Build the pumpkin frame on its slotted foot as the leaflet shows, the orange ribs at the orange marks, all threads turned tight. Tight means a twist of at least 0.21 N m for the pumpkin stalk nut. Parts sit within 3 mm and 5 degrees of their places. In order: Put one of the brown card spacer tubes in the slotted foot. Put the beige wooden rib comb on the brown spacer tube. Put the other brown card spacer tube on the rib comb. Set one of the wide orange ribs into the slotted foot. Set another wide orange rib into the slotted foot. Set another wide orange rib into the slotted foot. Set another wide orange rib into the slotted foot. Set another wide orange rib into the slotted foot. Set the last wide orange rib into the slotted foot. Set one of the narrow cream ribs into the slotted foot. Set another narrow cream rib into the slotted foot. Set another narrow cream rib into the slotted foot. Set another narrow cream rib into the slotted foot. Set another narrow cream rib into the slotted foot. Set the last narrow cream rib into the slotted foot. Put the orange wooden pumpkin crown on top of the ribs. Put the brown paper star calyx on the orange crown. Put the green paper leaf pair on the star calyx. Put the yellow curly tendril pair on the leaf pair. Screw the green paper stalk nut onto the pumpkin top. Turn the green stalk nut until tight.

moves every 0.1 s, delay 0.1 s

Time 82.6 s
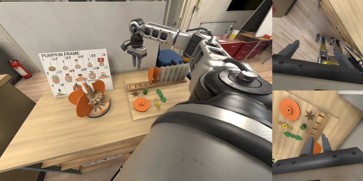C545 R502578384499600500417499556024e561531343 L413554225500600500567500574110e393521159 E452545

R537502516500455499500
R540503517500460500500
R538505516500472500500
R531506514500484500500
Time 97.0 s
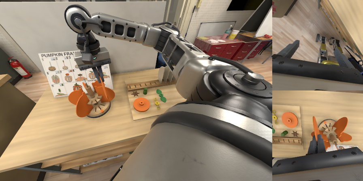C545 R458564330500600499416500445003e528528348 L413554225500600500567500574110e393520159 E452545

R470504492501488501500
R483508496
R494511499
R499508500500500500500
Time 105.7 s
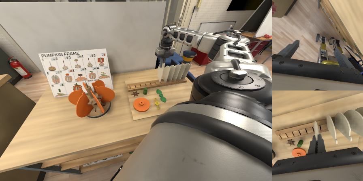C545 R543584396500600500598500522003e579530334 L413554225500600500567500574110e394520159 E452545

R451477464500498500500
R449480463499495500500
R448481462499489500500
R447482461499482501500
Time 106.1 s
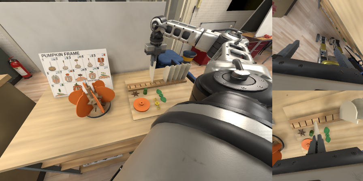C545 R523574382500600501597499525003e577530335 L413554225500600500567500574110e394520159 E452545

R447482461499473501500e474499516
R448482462499465500500e468497517 Le501498499
R448482462500461500500
R448482462500460500500
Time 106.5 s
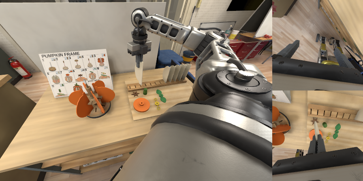C545 R500566365500600500580500560003e566530341 L413554225500600500567500574110e394520158 E452545

R447482462500459500500e451493514
R446483463499459500500e451481510
R445482465499460500500e450473505
R445481467500460501500e447472500
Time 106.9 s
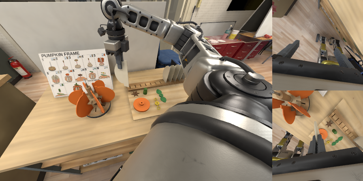C545 R477558348500600500530500595003e546526347 L413554225500600500567500574110e394520158 E452545

R444482470500460501500e446473495
R442482474500460500500e444476490
R439483479500462500500e442476483
R439485483500466501500e442482478
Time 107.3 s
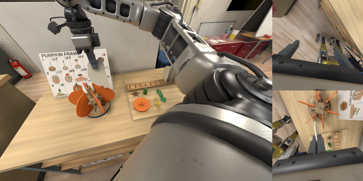C545 R452550335501600500470500595003e521514345 L413554225500600500567500574110e394520158 E452545

R443494487500475501500e447492476
R450506491500483501500
R465522495500490501500
R479535497500495501500
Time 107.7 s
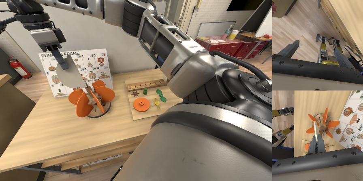C545 R428548329501600500435501576003e498509335 L413554225500600500567500574110e394520159 E452545

R491541500
R497538501
R500528501
R501518500
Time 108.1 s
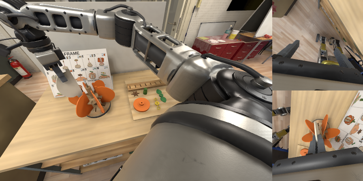C545 R422563328500600500431500573003e493517335 L413554225500600500567500574110e394520158 E452545

R501509500
hold
hold
hold
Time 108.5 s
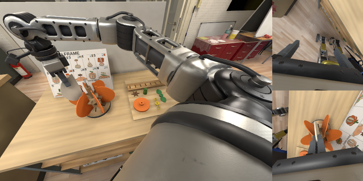C545 R422568328500600500432500573003e494519335 L413554225500600500567500574110e394520158 E452545

R499503500
R499507500
R500510499
R500511500
R500514500
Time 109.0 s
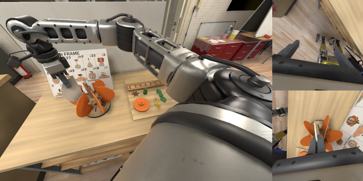C545 R422571328500600500432500573003e494521336 L413554225500600500567500574110e394520158 E452545

R500517500
R500520500
R500522500
R500523500
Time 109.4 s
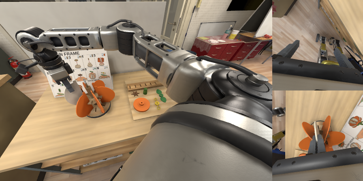C545 R422578328500600500432500573003e494524336 L413554225500600500567500574110e394520158 E452545

R500523500
R500523500
R500522500
R500517500
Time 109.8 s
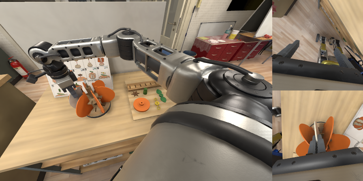C545 R422588328500600500432500573003e494529336 L413554225500600500567500574110e394520158 E452545

R500513499
hold
hold
R499500499
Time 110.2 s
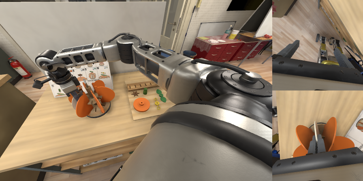C545 R422594328500600500432500573003e494532336 L413554225500600500567500574110e394520158 E452545

hold
R499500499500500500511
hold
R500500500
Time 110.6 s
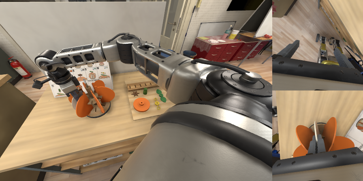C545 R422594328500600501432500573008e493532336 L413554225500600500567500574110e394520158 E452545

hold
hold
hold
R500491500
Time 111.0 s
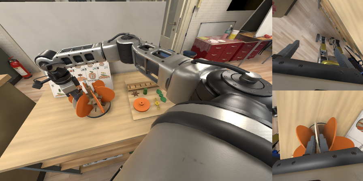C545 R422594328500600500432500573014e493532336 L413554225500600500567500574110e394520158 E452545

R500480500
R502468500
R506461501
R517462504500502500500
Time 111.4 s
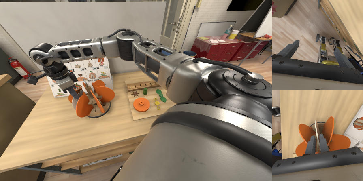C545 R422586328500600500432500573014e494528336 L413554225500600500567500574110e394520158 E452545

R531470506499504500500
R547483509499509500500
R558493512500514500500
R561499516500520500500e560497517
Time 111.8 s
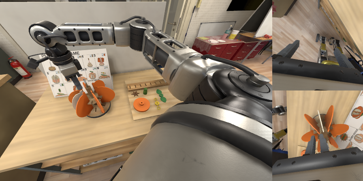C545 R435573330500600500437500578014e507522343 L413554225500600500567500574110e394520158 E452545

R561502519499526499500
R560503523499530499500
R559504527500532499510
R558504531500533499500
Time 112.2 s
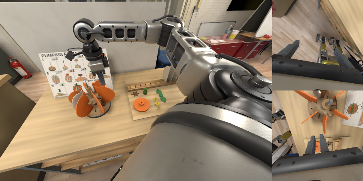C545 R461573339499600500469500595014e533522348 L413554225500600500567500574110e394520158 E452545

R556503533500533499500
R555503534499532499500
R554503535499532500500
R553503536500532500500
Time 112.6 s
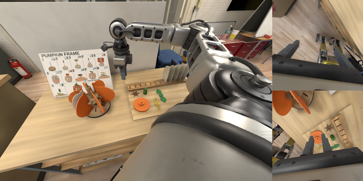C545 R486574353500600500518500598024e558526345 L413554225500600500567500574110e394520158 E452545

R553503536501532499500
R552503537500533499500
R552503537500533500500
R553503537500532500500
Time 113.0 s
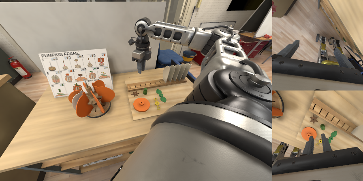C545 R509575368500600500563501578024e574528337 L413554225500600500567500574110e394520158 E452545

R553503537500530499500
R552503537501527499500
R552503536501523499500
R550504534500518500500
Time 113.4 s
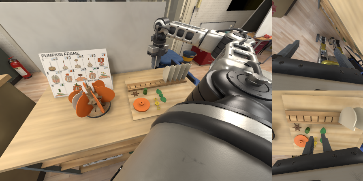C545 R533577384500600500591500542024e581530332 L413554225500600500567500574110e394520158 E452545

R545506532500512500500
R537507527501506499500
R529508522501503499500
R518509514
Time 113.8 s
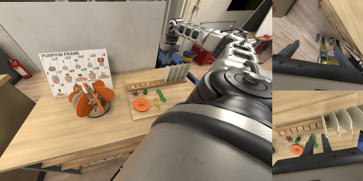C545 R553579398500600499597500523024e581530332 L413554225500600500567500574110e394520158 E452545

R508509507
R502505503
hold
R500500500
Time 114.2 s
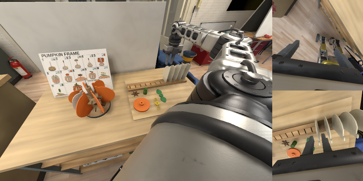C545 R558582402500600500598500522024e579530333 L413554225500600500567500574110e394520158 E452545

hold
R500501500
R499508500
R499516500
R500521500
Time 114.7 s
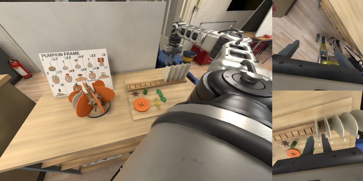C545 R558584402500600500598500522024e579530333 L413554225500600500567500574110e394520158 E452545

R500522500
R500519500
R500514500
R500507500
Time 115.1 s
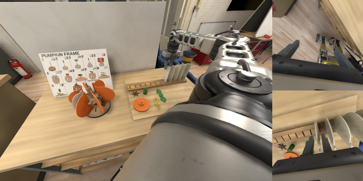C545 R558593402500600500598500522024e579531333 L413554225500600500567500574110e394520158 E452545

hold
hold
R500499500500500500476
hold
